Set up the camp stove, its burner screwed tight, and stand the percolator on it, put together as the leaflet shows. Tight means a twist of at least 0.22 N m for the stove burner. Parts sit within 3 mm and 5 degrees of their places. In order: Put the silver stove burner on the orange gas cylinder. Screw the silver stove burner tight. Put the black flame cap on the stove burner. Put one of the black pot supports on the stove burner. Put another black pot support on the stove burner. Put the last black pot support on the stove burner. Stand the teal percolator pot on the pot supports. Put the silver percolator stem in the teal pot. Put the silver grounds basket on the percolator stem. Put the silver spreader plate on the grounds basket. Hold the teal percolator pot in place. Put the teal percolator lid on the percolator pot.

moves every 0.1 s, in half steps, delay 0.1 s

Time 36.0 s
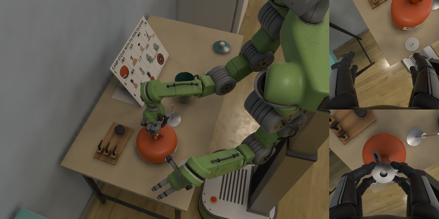C556 R482789426499600500578501562030t519476646i518522646m482524646r482475646e552744453 L500780357471593522577509563126t518574647i518426647m482426647r482574647e579753379

R506504502i504478492m504472489r504528489
R510502500i504478492m504472489r504528489
Ri504478492m504473489r504528489
R510500497i504478492m504473489r504528489
R508498499i504478492m504473489r504528489
R507500500i504478492m504473489r504528489
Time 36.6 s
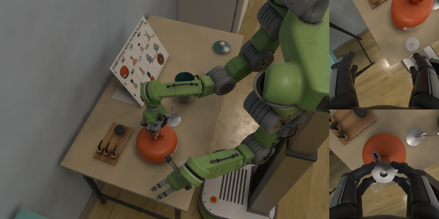C556 R482789426499600500578500562031t519476646i518522646m482524646r482475646e552744453 L499780357472593522577509563126t518574647i518426647m482426647r482574647e579753379

R504502501i504478492m504473489r504528489
R504504501i504478492m504473489r504528489
Ri504478492m504472489r504528489
Ri505478492m504473489r504528489
R505502496i505478492m504473489r504528489
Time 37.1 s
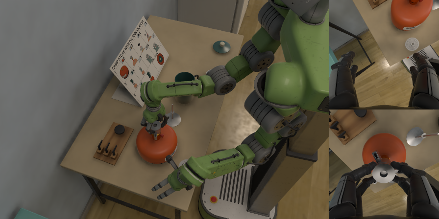C556 R482789426499600500578500562030t519476646i518522646m482524646r482475646e552744453 L500780357471593522577509563126t518574647i518426647m482426647r482574647e579753379

R506502499i505478492m504473489r504528489
R504502501i505478492m504473489r504528489
Ri505478492m504473489r504528489
R502504501i505478492m504473489r504528489
Ri505478492m504473489r504528489
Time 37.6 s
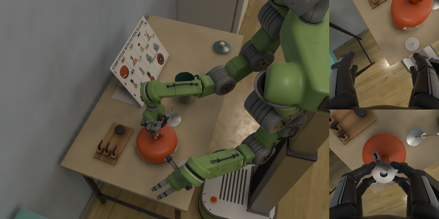C556 R481789426499600500578500562030t519476646i518522646m482525646r482475646e552744453 L500780357471593522577509563126t518574647i518426647m482426647r482574647e579753379

R503504500i505478492m504472489r504528489
R502502497i505478492m504472489r504528489
R504502495i505477492m505472489r504528489
R503500492i505477492m505472489r505528489
R501498496i505477492m505472489r505528489
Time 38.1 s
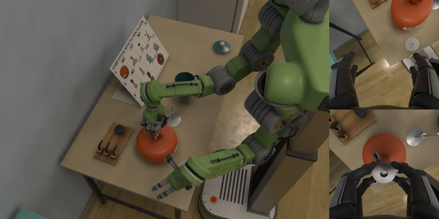C556 R481789426500600500578500562031t519476646i518523646m482525646r482476646e552744453 L500780357471593522577509563126t518574647i518426647m482426647r482574647e579753379

R501498498i505477492m505472489r505527489
R502500501i505477491m505472489r505527489
Rt498517493i505478492m505473489r505526489
R501502498i505478492m505473489r505526489
Ri505478492m505473489r505526489
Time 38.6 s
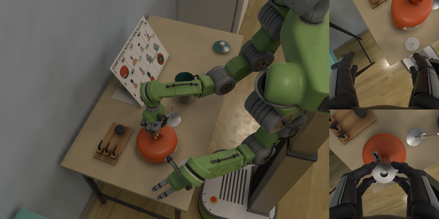C556 R481789426500600500578500562031t518477646i518523646m482526646r482476646e552743453 L500780357471593522577509563126t518574647i518426647m482426647r482574647e579753379

R501500498t499518493i505476491m505471488r505527489
Ri505475490m505469487r505528488
R500500500t499519493i505474490m505470487r505528488
Ri505474490m505470487r505528488
R502502501t498518493i505475490m505470487r505528488
R502504501i505475491m505470488r505528489
Ri505475491m505470488r505528489
R498500499i505475491m505470488r505528489
R500500500i505475491m505470488r505528489
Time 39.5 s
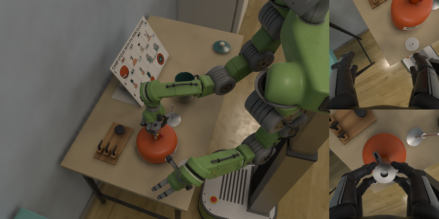C556 R481789426500600500578500562030t518477646i518523646m482526646r482476645e551743453 L500780357471593522577509563126t518574647i518426647m482426647r482574647e579753379

R502502501i505475490m505470488r505528489
Ri505475490m505470488r505528489
R503502502i505475491m505470488r505528489
Ri505475491m505470488r505528489
R502500501i505475491m505470488r505528489
R499498502i505475491m505470488r505528489
R496500502t499518493i505475491m505470488r505528489
R496498502i505475490m505470488r505528489
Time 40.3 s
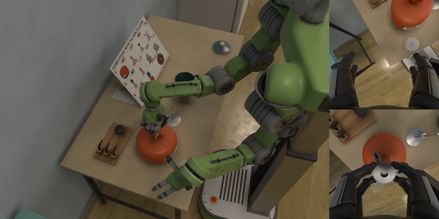C556 R481789426500600500578500562030t518477646i518523646m482526646r482476646e551743453 L500780357471593522577509563126t518574647i518426647m482426647r482574647e579753379

R499496504i505475490m505470488r505527489
R502498504i505475490m505470488r505527489
Ri505475491m505471488r505527489
R502500504i505475491m505470488r505528489
R502502504i505475491m505470488r505528489
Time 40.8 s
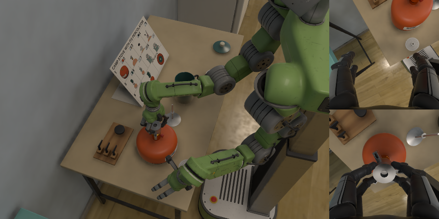C556 R481789426500600500578500562030t518477646i518523646m482526646r482476646e551743453 L500780357471593522577509563126t518574647i518426647m482426647r482574647e579753379

Ri505475491m505470488r505528489
R499502504i505475491m505470488r505528489
R500500507i505475491m505471488r505528489
Ri505475491m505470488r505527489
R502500504i505476491m505470488r505528489
R502502504i505476491m505471488r505528489
